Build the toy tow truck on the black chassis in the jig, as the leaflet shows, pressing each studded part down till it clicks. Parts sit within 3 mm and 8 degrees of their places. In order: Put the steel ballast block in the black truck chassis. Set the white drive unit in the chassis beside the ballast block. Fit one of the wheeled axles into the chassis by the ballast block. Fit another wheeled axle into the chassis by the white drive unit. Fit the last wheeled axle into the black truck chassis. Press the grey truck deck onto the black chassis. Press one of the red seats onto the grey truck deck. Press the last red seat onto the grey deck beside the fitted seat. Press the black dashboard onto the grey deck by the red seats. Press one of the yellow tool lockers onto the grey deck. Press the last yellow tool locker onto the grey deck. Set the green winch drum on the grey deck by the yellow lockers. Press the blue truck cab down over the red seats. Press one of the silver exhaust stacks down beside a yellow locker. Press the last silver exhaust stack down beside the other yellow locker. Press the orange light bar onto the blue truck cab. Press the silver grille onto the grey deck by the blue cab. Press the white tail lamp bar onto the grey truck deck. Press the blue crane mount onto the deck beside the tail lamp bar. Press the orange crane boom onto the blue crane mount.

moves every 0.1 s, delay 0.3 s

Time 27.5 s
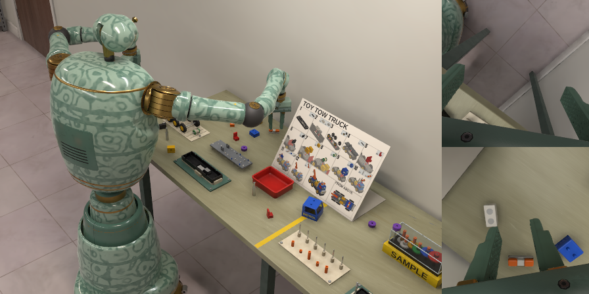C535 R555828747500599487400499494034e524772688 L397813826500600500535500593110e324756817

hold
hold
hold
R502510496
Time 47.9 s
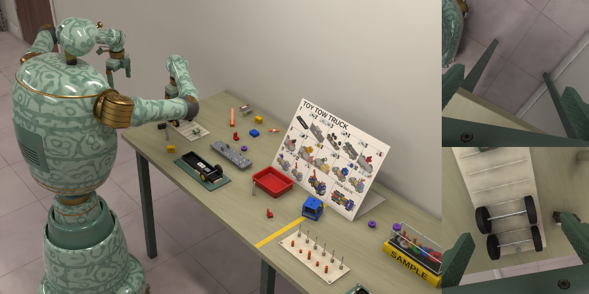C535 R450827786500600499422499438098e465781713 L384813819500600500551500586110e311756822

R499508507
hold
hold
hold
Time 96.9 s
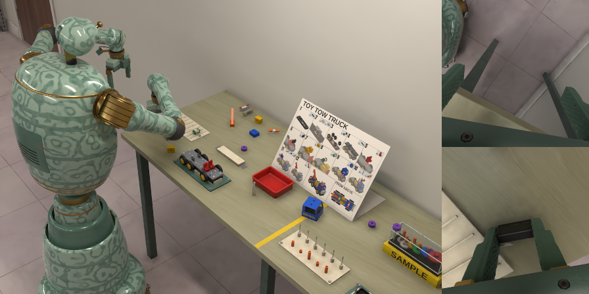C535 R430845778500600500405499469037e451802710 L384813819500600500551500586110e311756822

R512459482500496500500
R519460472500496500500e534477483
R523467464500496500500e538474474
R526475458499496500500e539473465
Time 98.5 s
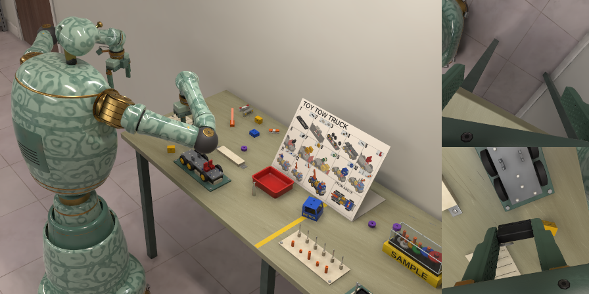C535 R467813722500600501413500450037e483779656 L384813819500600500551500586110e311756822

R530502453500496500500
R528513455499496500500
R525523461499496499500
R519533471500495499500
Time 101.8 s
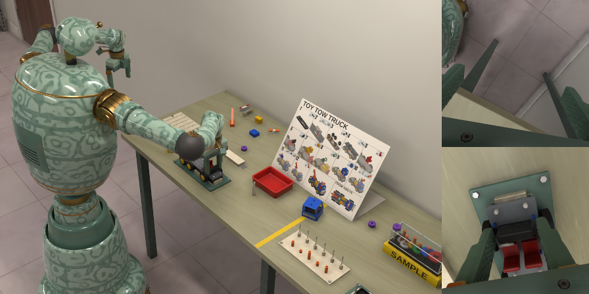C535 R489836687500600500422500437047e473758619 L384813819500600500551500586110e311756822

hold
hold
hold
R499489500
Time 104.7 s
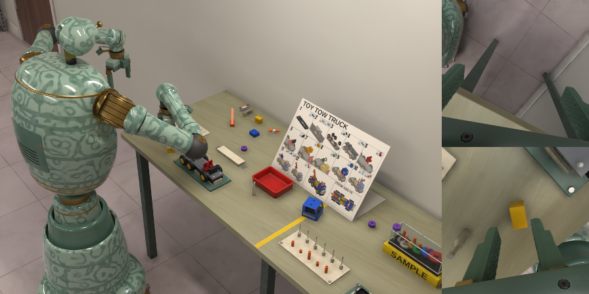C535 R444833736500600500510500400036e474798673 L384813819500600500551500586110e311756822

R499520498500502500492
R500516500
R500511500
R500506500
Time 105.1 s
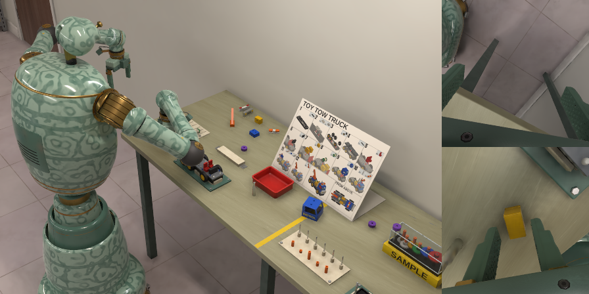C535 R443841735500600500504500400035e470803670 L384813819500600500551500586110e311756822

R500503499
hold
hold
R500499500500500500472
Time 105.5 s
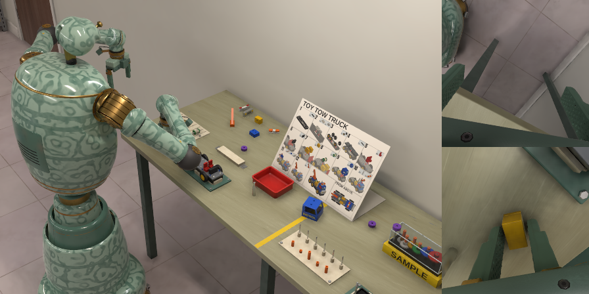C535 R443845735500600500504500400028e467806668 L384813819500600500551500586110e311756822

hold
hold
hold
hold
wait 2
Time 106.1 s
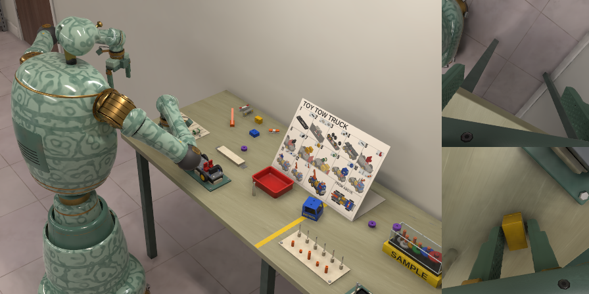C535 R444845735500600500504500400027e467806668 L384813819500600500551500586110e311756822

hold
R500491499500503500500
R501481499500506500500
R504471496500511500500
R509465492500516500500e521472499
R517465485500519501500e521470488
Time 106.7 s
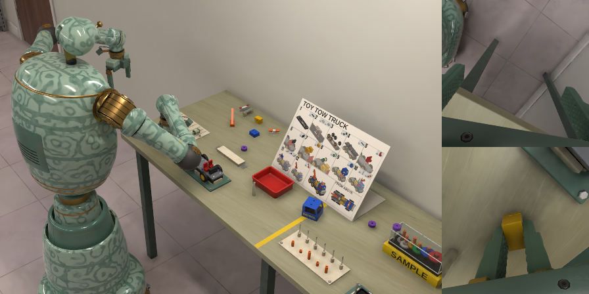C535 R444844735500600500502500400019e468805668 L384813819500600500551500586110e311756822

R525471479500519501500e518471476
R530479474500519501500e513475466
R533486471500519500500e508479461
R534493470500519500500e503483459
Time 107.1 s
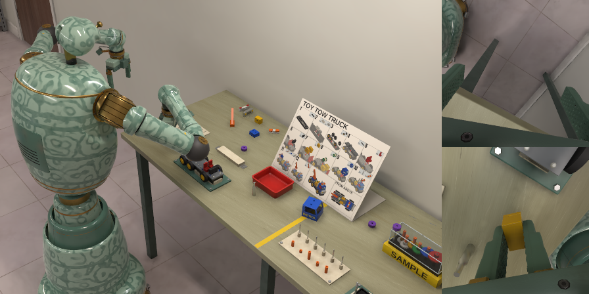C535 R448831731500600501482501402019e476794667 L384813819500600500551500586110e311756822

R535497471500519500500e499484459
R535500471500518500500
R535502471500518500500
R531505474500519500500
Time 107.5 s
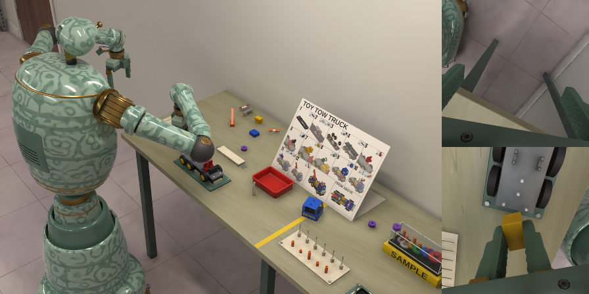C535 R461825720499600501456501410019e480785651 L384813819500600500551500586110e311756822

R526508479500518500500
R516511486500514500500
R508511492500510500500
R503506497500506499500
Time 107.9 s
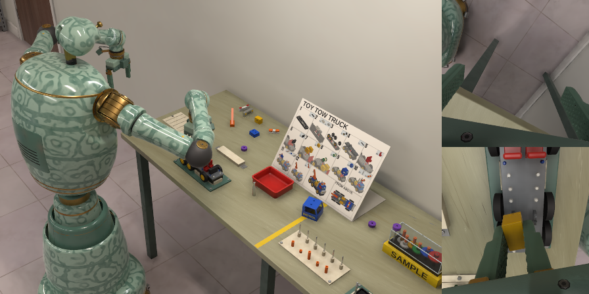C535 R475826708499600501433500426019e478778635 L384813819500600500551500586110e311756822

R501502499
hold
hold
R498501502
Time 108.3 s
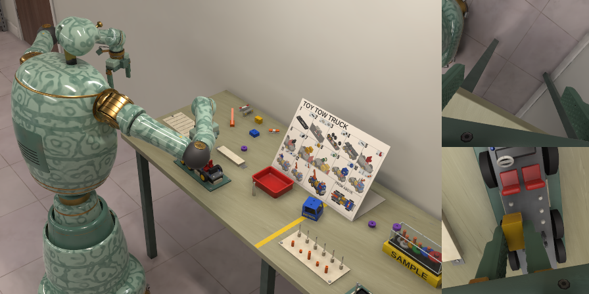C535 R480830704499600501422500438019e476776631 L384813819500600500551500586110e311756822

R496504503500500501500
R497508502
R498510500
R499509500
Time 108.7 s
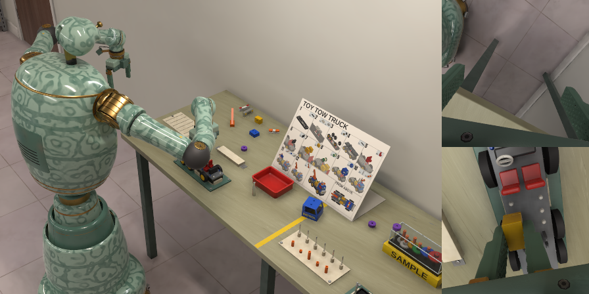C535 R480830705499600501422500438019e476776631 L384813819500600500551500586110e311756822

R499506500
R500506500
R500507500
R500508500
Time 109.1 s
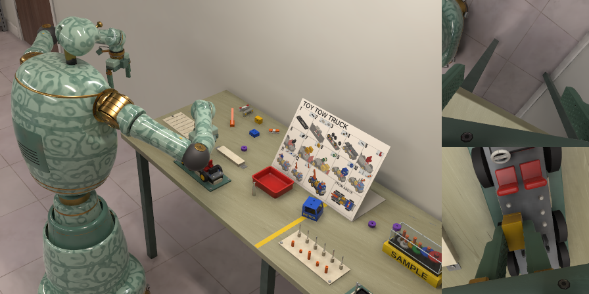C535 R479834705499600501422500438019e476778632 L384813819500600500551500586110e311756822

R500511500
R500513500
R500514500
R500515500
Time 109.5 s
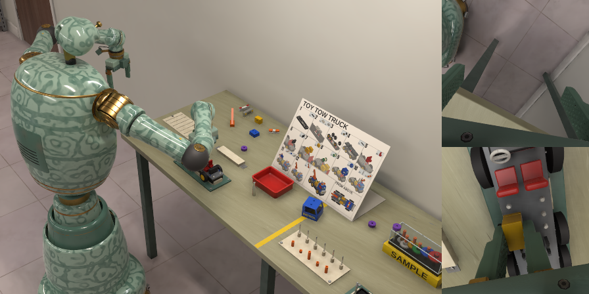C535 R479835705499600501422500438019e476779632 L384813818500600500551500586110e311756822

hold
hold
R502501500500500500500 L502500500
hold
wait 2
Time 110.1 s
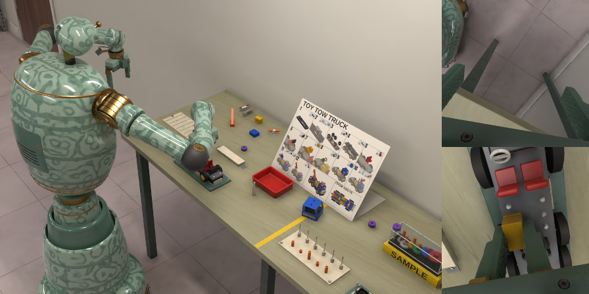C535 R479835705499600501422500438019e476779632 L384813818500600500551500586110e311756822

hold
R502502501
hold
hold
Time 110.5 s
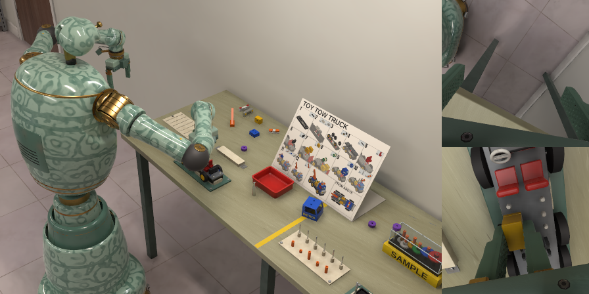C535 R479835705499600501422500438019e476779632 L384813818500600500551500586110e311756822

R502502501501500500510
R502502501501500500505
R501501500
hold
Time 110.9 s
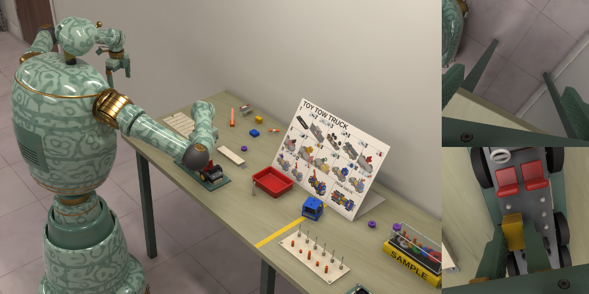C535 R479835705499600501422500438019e476779632 L384813818500600500551500586110e311756822

hold
L500500500
hold
hold
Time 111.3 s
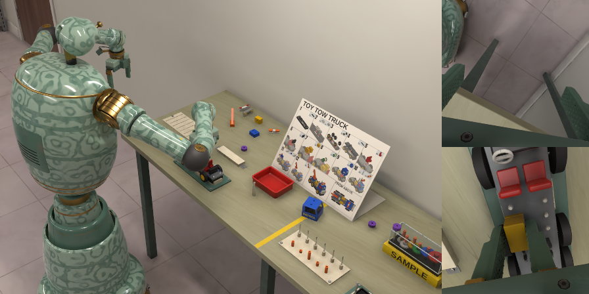C535 R480836705499600502422500438024e476779632 L384813819500600500551500586110e311756822

R500490500
R501478501
R504463504500500499500
R510455508
R520459514
R527469519499500500500
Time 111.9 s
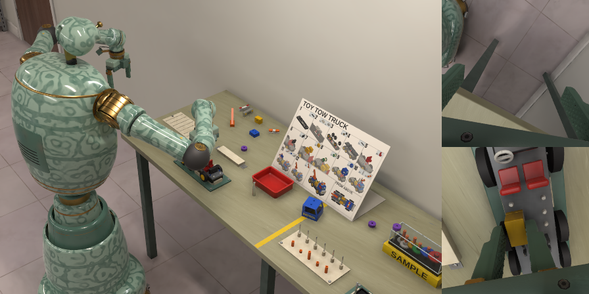C535 R480832705499600502422500438024e476777632 L384813819500600500551500586110e311756822

R525481518
R518489514
R509495507
hold
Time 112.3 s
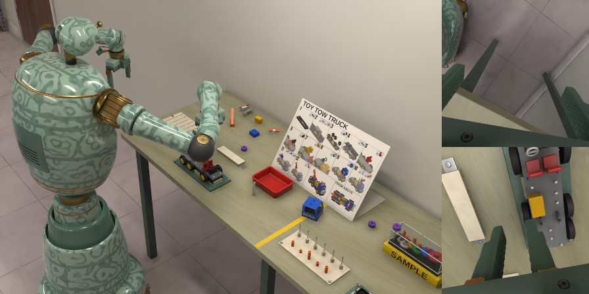C535 R488816711500600501422500438024e481774639 L384813819500600500551500586110e311756822

hold
hold
hold
hold
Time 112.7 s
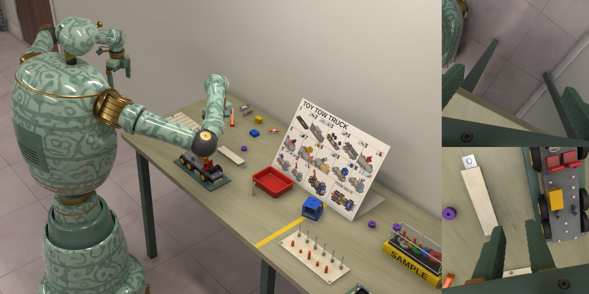C535 R493813714500600501422500438024e482774644 L384813819500600500551500586110e311756822

B502498495
B505496486
B509492476
B512489467
B515486459
B518483451
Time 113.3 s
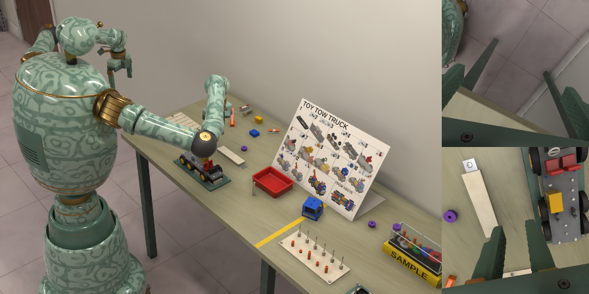C535 R494812712500600501421501439024e482774642 L387813818500600500552500585110e315756823

B520480444
B522479439
B523477434
B524476431
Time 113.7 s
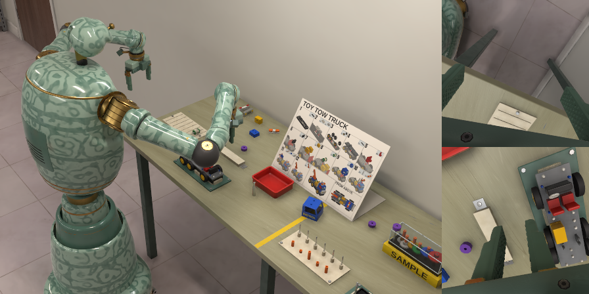C535 R504812696500600501414501449024e484774628 L410813814500600500562500578110e339756827

B525475430
B525476429
B524476432
B523478435
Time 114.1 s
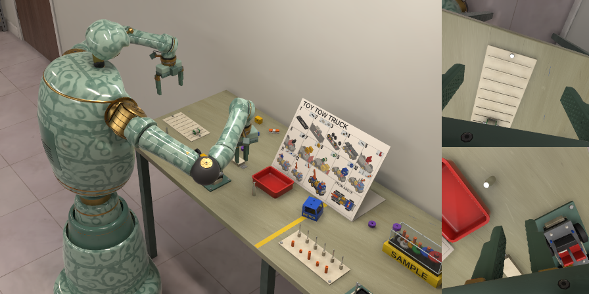C535 R516813668500600501406500465024e484774604 L446813801500600500576500566110e378756827

B522479439
B520481445
B517483452
B514486460
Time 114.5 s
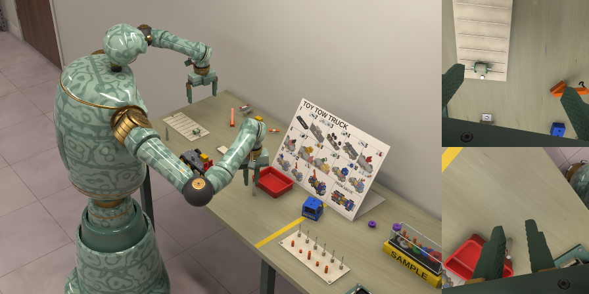C535 R523813635500600501401500485024e479774579 L481813780500600500587500549110e420756819

B511490469
B508493478
B505496488
hold
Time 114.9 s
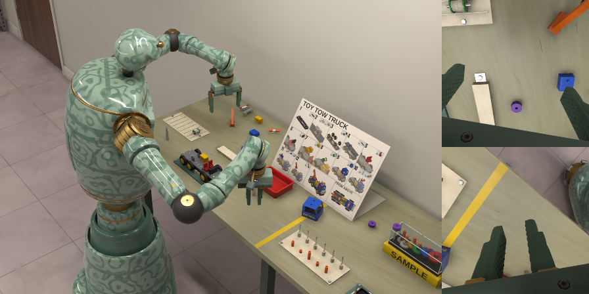C535 R524813611500600501400500499024e472774563 L503813760500600500593500536110e448756808

hold
hold
L505499507500496500460
L512500515500492500460
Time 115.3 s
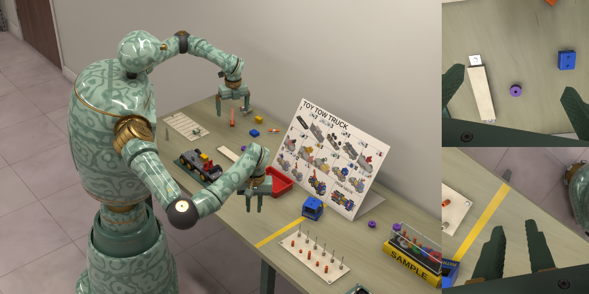C535 R523813604500600501400500504024e469774558 L509813754500600500595500532110e456756804

L520505526500490500460
L526512535500490500466
L530516540500490499500
L531518541500490499500
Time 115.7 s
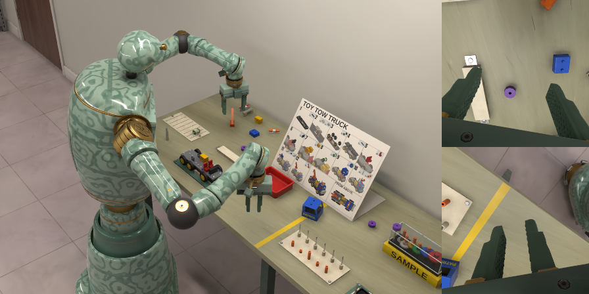C535 R523813605500600501400500504024e469774558 L511813757500600500593500537070e456756805

L532520541501490499500
L531521541501490499500
L529521538500490499500
L526520534501491499500
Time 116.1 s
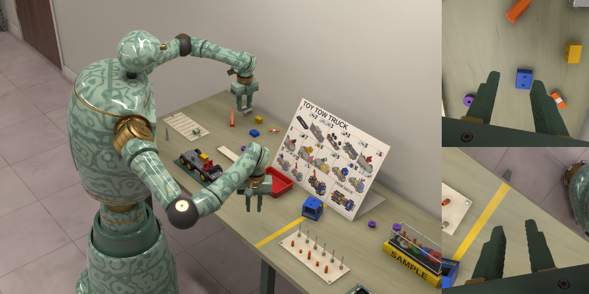C535 R523813605500600500400500504024e469774558 L524819772499600499586501550036e458760803

L519517524501493499500
L512513515501494499500
L505508507
hold
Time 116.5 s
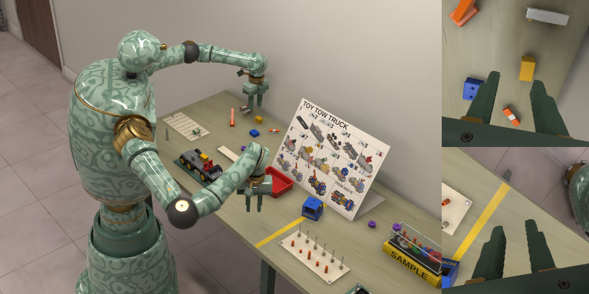C535 R523813605500600500400500504024e469774558 L536828788499600499578501562036e464765797

hold
hold
hold
hold
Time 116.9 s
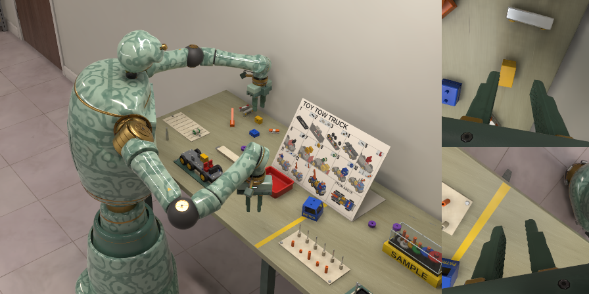C535 R523813605500600500400500504024e469774558 L539832792500600500575500566036e467767793

L501499499
hold
hold
hold
L500509493500498500500
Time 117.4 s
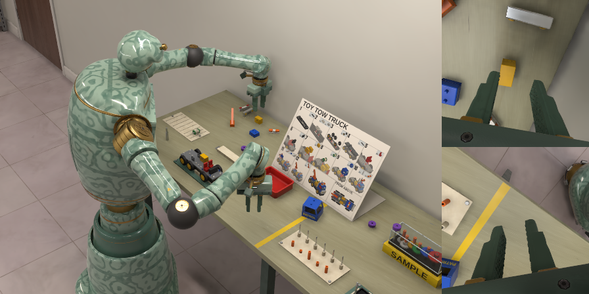C535 R523813605500600500400500504024e469774558 L540832792500600500575500566036e467767793

L500520487500497500500
L500525489
L499524496500500500492
L499517500
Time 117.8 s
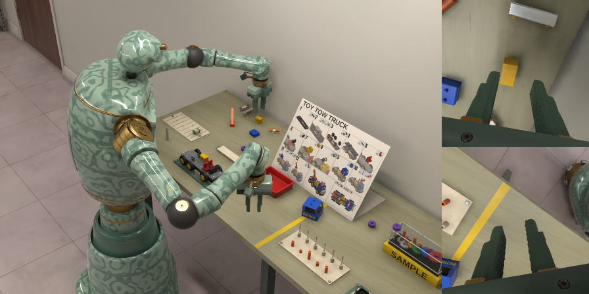C535 R523813605500600500400500504024e469774558 L540835790500600500574500567036e468767793

L499511501
L500506500
L500503499
hold
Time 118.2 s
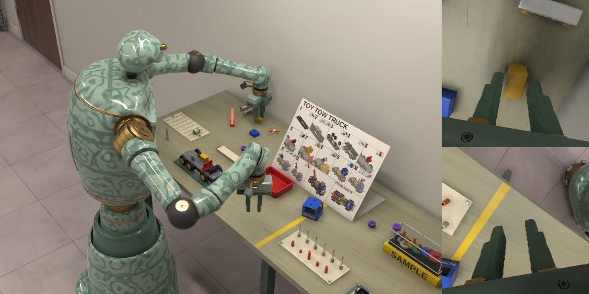C535 R523813605500600500400500504024e469774558 L540843788500600500573500568028e469772790

L499500500
L499500500500500500472
hold
L500499500
hold
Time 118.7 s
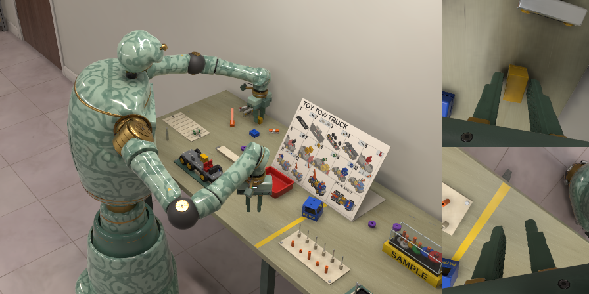C535 R523813605500600500400500504024e469774558 L540845788500600500573500568028e469773790

hold
hold
L499489500
L498478498
L493466490e491480515
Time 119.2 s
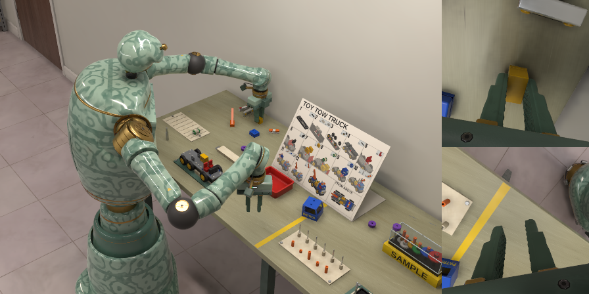C535 R523813605500600500400500504024e469774558 L540845788500600500573500568019e469773789

L486459480500501500500
L477462469
L471471461
L468480456499501501500
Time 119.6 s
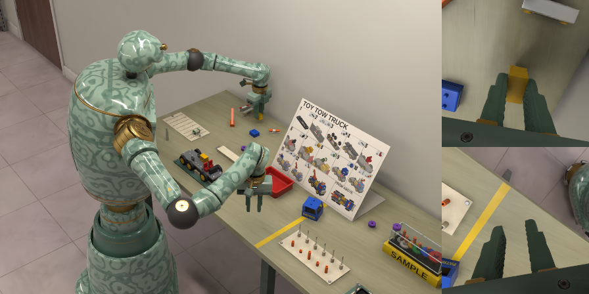C535 R523813605500600500400500504024e469774558 L539837787501600500573500568019e467769793

L467487453
L466491452500501501500
L466494453500501501500
L466495452499502501500
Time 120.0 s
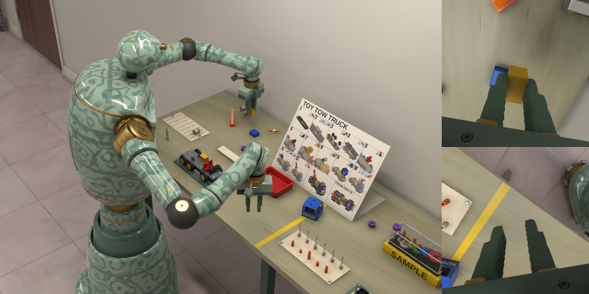C535 R523813605500600500400500504024e469774558 L528824772501600500574499567019e461762801

L466495452
L466495451
L466495452500501500500
L466495452
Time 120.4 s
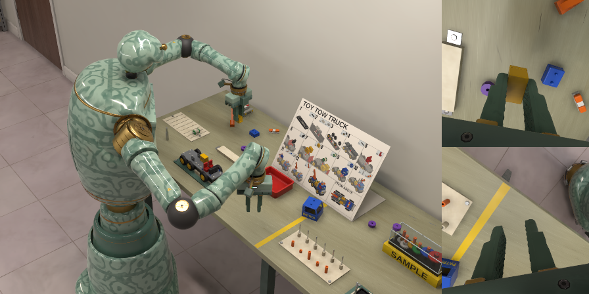C535 R523813605500600500400500504024e469774558 L514821752501600500576499566019e460759802

L466495452499501501500
L466496451499501501500
L467497451
L467499452500502500500
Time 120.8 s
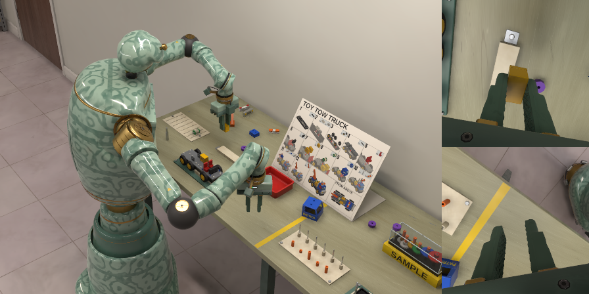C535 R523813605500600500400500504024e469774558 L499819733501600501576499565019e465757797

L466503453
L469510457
L473516462499501501500
L482519475
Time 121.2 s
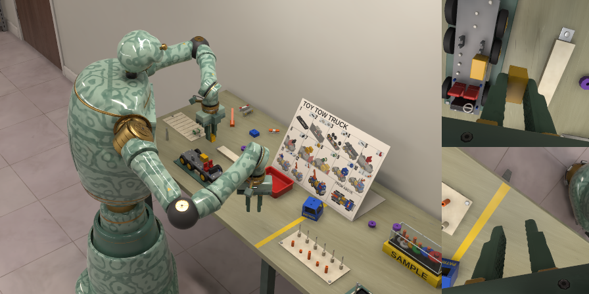C535 R523813605500600500400500504024e469774558 L485818713501600501577499563019e476754785

L491518488
L497511497
L499504499
hold
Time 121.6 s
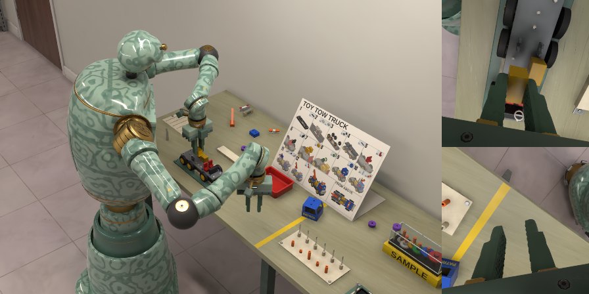C535 R523813604500600500400500504024e469774558 L474824698500600501578500562019e484757769

hold
hold
hold
hold
L499500501
